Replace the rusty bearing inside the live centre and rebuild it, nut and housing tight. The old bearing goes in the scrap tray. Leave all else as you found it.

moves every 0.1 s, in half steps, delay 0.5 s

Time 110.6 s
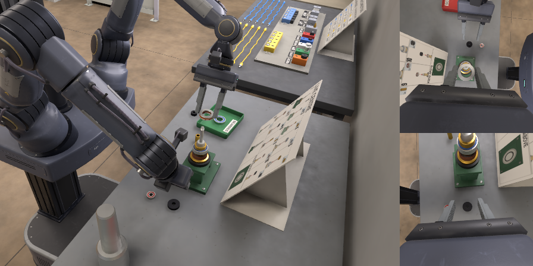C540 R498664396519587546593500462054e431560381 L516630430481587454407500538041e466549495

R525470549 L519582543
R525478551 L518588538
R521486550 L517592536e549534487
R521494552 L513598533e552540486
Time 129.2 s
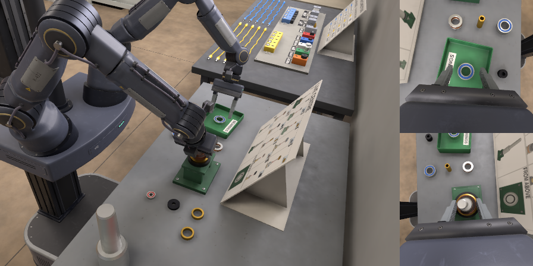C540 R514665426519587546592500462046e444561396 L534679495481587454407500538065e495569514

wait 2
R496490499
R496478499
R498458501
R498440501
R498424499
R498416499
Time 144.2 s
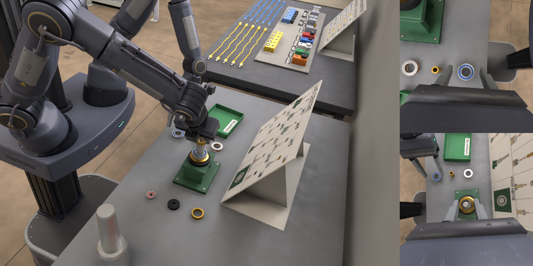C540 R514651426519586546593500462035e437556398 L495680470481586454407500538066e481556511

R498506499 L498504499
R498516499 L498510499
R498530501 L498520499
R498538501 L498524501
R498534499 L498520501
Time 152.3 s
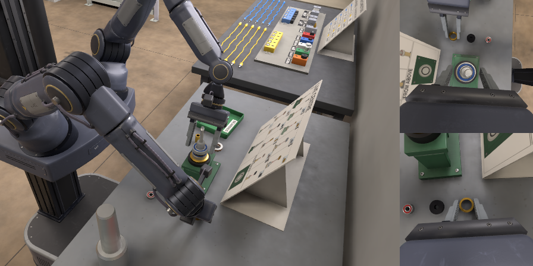C540 R514686387519587546593500462035e450579377 L513659424481587454407500538065e476557486

R499396541 L524514553e515508513
R497398547 L525522551
R498402549 L527534551
R498404549 L528542554
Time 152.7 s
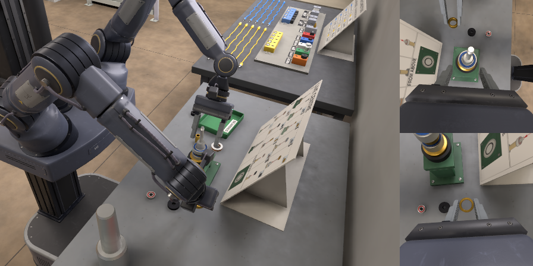C540 R514672388519587546592500462035e446572379 L516658432481587454407500538065e476556491

R497414553 L527548551
R495432559 L523550544
R497458570 L518548532
R496478580 L514548525
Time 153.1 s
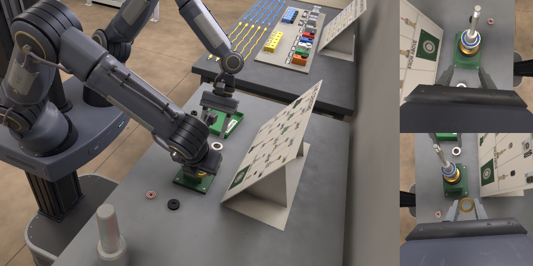C540 R514652396519587546592500462035e437561387 L521661442481587454407500538060e480558495

R497502574 L506538514
R497524562 L500526506
R497548541 L499514502
R497566524
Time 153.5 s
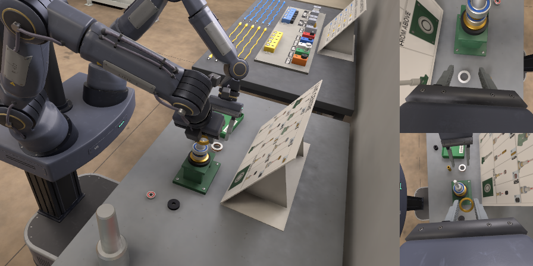C540 R514633410519587546592500462035e430554393 L528672454481587454407500538060e487563497

R497566510
R498552501
R498536499
R498520499
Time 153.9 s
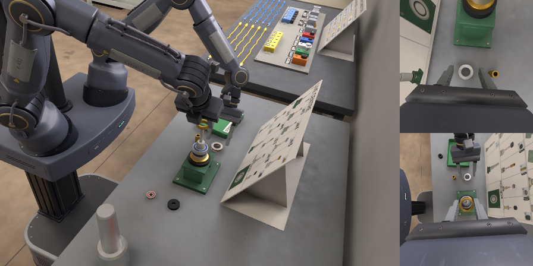C540 R514635424519587546593500462035e430552398 L530680456481587454407500538060e493569498

R498512501
R498508499
R498506499
R498506499
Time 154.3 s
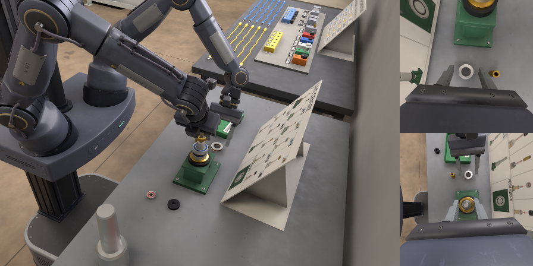C540 R514649426519587546593500462035e436555398 L530680456481587454407500538060e493569498

hold
hold
hold
R498506501 L498502499
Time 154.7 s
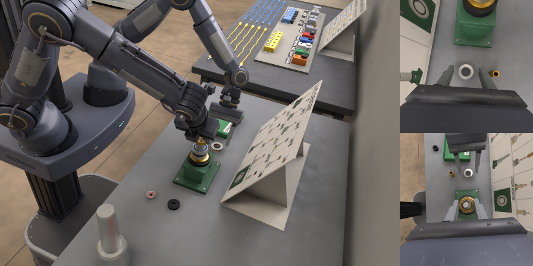C540 R514652426519587546593500462035e437556398 L530680456481587454407500538060e493569498

R498514499 L498510499
R498518499 L498518499
R498516499 L498522499
R498510501 L498520501
L499512502
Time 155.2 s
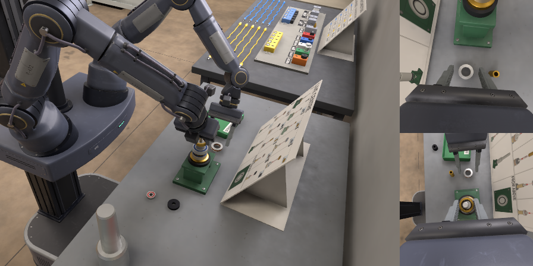C540 R514652426519587546593500462035e438556398 L530680456481587454407500538060e493569498

L498506501
L498502499
hold
R498500501500500500519 L500498500500500500460
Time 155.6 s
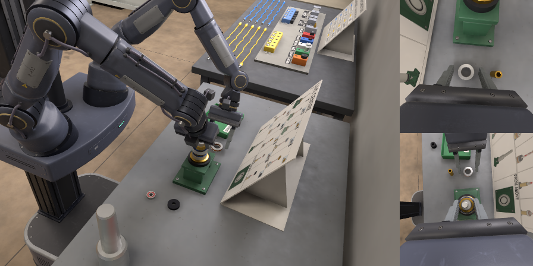C540 R514656426519587546592500462035e440558397 L530684456481587454407500538060e495571497

L498498499500500500460
L498498501500500500460
hold
L498498501500500500460
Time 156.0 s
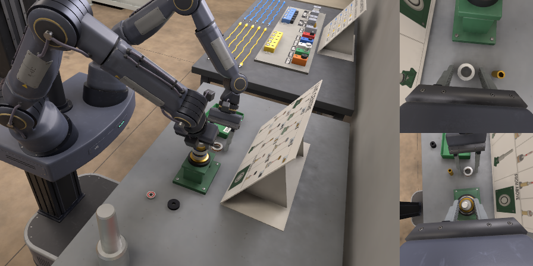C540 R514656426519587546592500462035e440558397 L530686456481587454407500538060e496572497

R498498499 L498498499500500500490
L498498499500500500490
L498498499501500498490
hold
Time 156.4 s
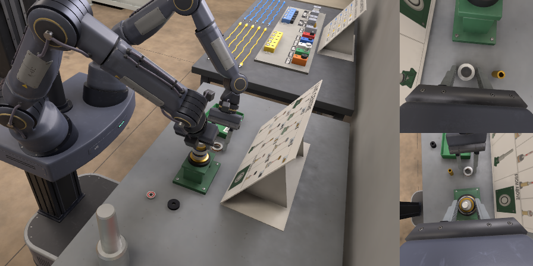C540 R514657426519587546592500462048e440558397 L530686456481587454407500538042e496572497

hold
hold
hold
hold
R495496490 L499486502
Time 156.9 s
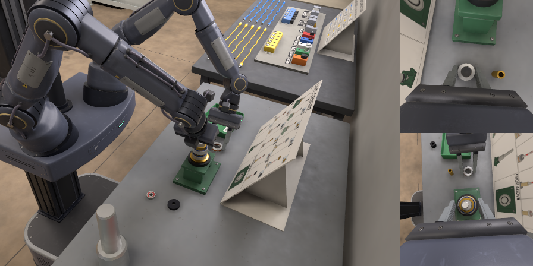C540 R514657426519587546592500462054e440558397 L530686456481587454407500538041e496572497

R490492478 L498468499
R481490463 L497440497
R476492452 L493416494
R476498447 L490402485
R474508447 L486398475
R475518451 L482396468
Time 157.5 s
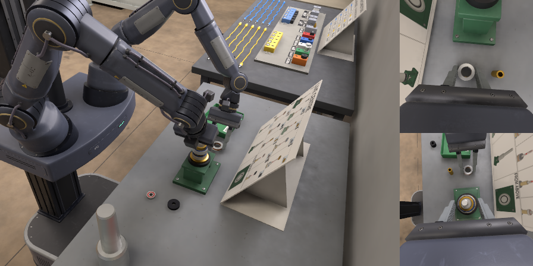C540 R513656425519587546592500462054e439558397 L530684456481587454407500538041e495571497

R474526453 L479394463
R470538452 L479398463
R467550447 L479402463
R472556452 L478420460
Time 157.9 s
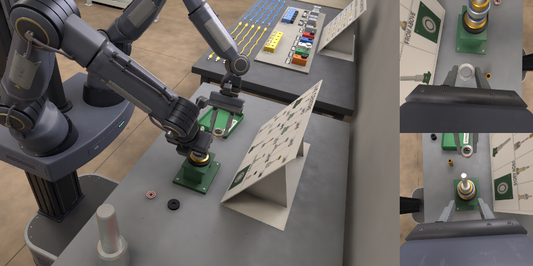C540 R509655415519587546593500462054e435557393 L529666454482587454407500538041e486562499

R475558457 L475436451
R480556469 L468460439e480494476
R484554477 L464480431e484498468
R489544487 L464504436e493502467
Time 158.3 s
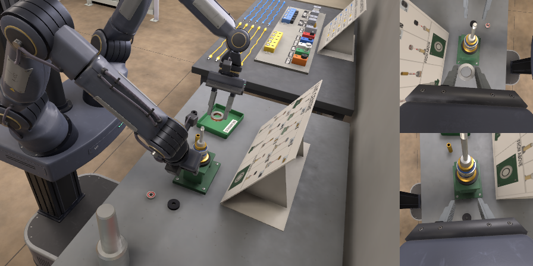C540 R502663404519587546592500462054e433558387 L524643446482587454407500538041e475553501

R495530494 L472526446e503508468
R498514501 L480548467e513514470
L488564484e520518474
R499498502 L495562496e523518479
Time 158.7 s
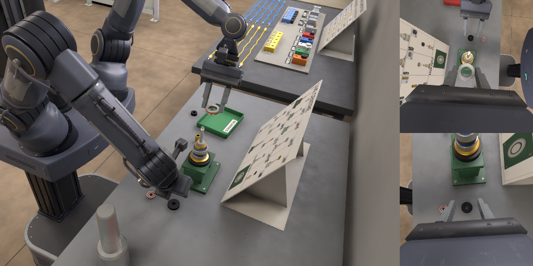C540 R498675395519586546593500462054e436564380 L518632434481587454407500538041e468550499

L498554499
L499534502
L499520504
L498512501
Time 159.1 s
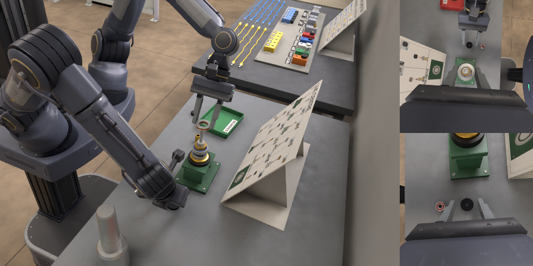C540 R497681394519586546593500462054e438568377 L513639424481587454407500538041e467551492

L499510502
L499508502
L499504502
L498502501
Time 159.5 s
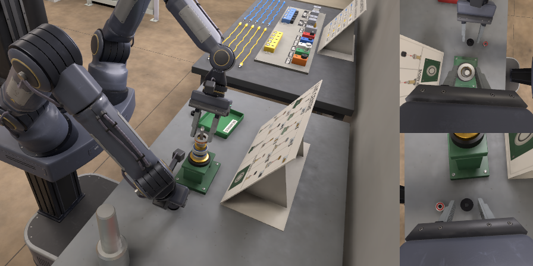C540 R497681394519587546592500462054e438568377 L513650424481587454407500538041e471554489

hold
hold
hold
R498508501 L499500502
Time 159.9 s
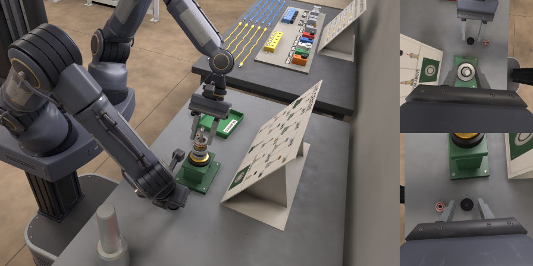C540 R497681394519587546592500462054e438568377 L513652424481587454407500538041e472555488

R498518501 L499504502
R499522502 L498506499
R500518500 L498504501
R499512502 L498502501
hold
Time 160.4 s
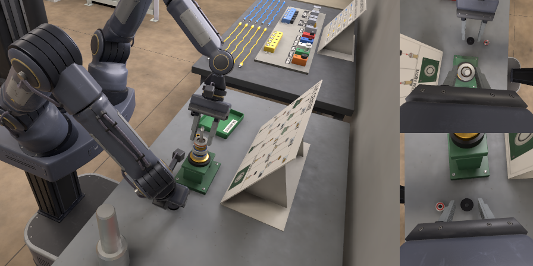C540 R497681394519587546592500462054e438568377 L513653424481587454407500538041e472555488

hold
R498498499500500500460 L499500502500500500519
R498498499500500500460
R498498501500500500460
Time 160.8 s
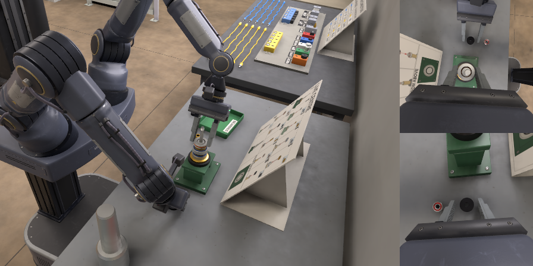C540 R497686394519587546592500462054e440571376 L513654424481587454407500538041e473555488

R499498502
hold
R499498502500500500462
hold
